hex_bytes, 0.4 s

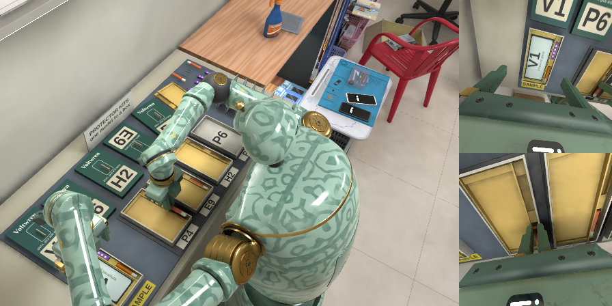R -70 1029 605, 11 99 -7, 49 0 87, 9. L -238 920 388, 1 100 -1, 50 1 86, 110. Base. Camera 1898, 8 78 62, 99 -11 0

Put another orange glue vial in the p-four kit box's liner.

802800817812802812F01800800800800800800000800800800
